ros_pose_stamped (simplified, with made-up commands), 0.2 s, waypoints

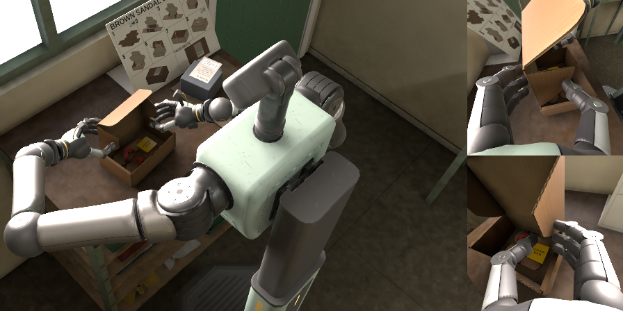R 530 -74 959, 73 54 -41, 55 -83 -11, 24, tips 0 -21 145, 23 22 147, 0 20 146, -23 20 147. L 556 109 1006, -1 -90 -43, -98 10 -19, 55, tips 0 37 145, 23 -35 147, 0 -35 146, -23 -36 147. Base. Camera -338 644 2348, 35 -47 -81, -73 -68 8
right_pose: {position: {x: 0.5297, y: -0.0741, z: 0.9590}, orientation: {x: -0.813, y: -0.216, z: -0.502, w: 0.202}}
right_gripper: {position: 0.0235}
right_thumb: {thumb_x: 0.0000, thumb_y: -0.0215, thumb_z: 0.1449}
right_index: {index_x: 0.0230, index_y: 0.0217, index_z: 0.1465}
right_middle: {middle_x: 0.0000, middle_y: 0.0198, middle_z: 0.1460}
right_ring: {ring_x: -0.0230, ring_y: 0.0198, ring_z: 0.1466}
left_pose: {position: {x: 0.5557, y: 0.1094, z: 1.0059}, orientation: {x: 0.529, y: -0.661, z: 0.413, w: 0.335}}
left_gripper: {position: 0.0552}
left_thumb: {thumb_x: 0.0000, thumb_y: 0.0375, thumb_z: 0.1453}
left_index: {index_x: 0.0230, index_y: -0.0355, index_z: 0.1465}
left_middle: {middle_x: 0.0000, middle_y: -0.0354, middle_z: 0.1465}
left_ring: {ring_x: -0.0230, ring_y: -0.0355, ring_z: 0.1466}
base: {forward: 0.0000, left: 0.0000, turn_left: 0.000}

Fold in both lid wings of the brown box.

right_pose: {position: {x: 0.5237, y: -0.0735, z: 0.9480}, orientation: {x: -0.811, y: -0.247, z: -0.498, w: 0.183}}
right_gripper: {position: 0.0232}
right_thumb: {thumb_x: 0.0000, thumb_y: -0.0216, thumb_z: 0.1449}
right_index: {index_x: 0.0230, index_y: 0.0194, index_z: 0.1471}
right_middle: {middle_x: 0.0000, middle_y: 0.0194, middle_z: 0.1466}
right_ring: {ring_x: -0.0230, ring_y: 0.0305, ring_z: 0.1493}
left_pose: {position: {x: 0.5520, y: 0.1100, z: 1.0050}, orientation: {x: 0.533, y: -0.658, z: 0.418, w: 0.329}}
left_gripper: {position: 0.0551}
left_thumb: {thumb_x: 0.0000, thumb_y: 0.0371, thumb_z: 0.1456}
left_index: {index_x: 0.0230, index_y: -0.0347, index_z: 0.1463}
left_middle: {middle_x: 0.0000, middle_y: -0.0358, middle_z: 0.1465}
left_ring: {ring_x: -0.0230, ring_y: -0.0359, ring_z: 0.1466}
